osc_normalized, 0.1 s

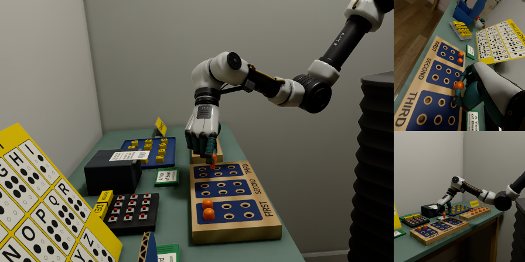R 554 -238 80, 0 0 -100, 69 73 0, 8, tips 18 31 106, 18 62 108, 7 45 64, -10 42 57, -21 41 53. Base. Camera 945 370 365, -49 -83 -27, -85 52 -6

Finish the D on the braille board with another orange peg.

[0.052, 0.135, -0.005, 0.005, 0.009, 0.024, 1.00, 0.000, 0.000, 0.000, 0.000, 0.000, 0.000, 0.000, 0.000, 0.000, 0.000, 0.000, 0.000, 0.000, 0.000, 0.000, 0.000, 0.000, 0.000]
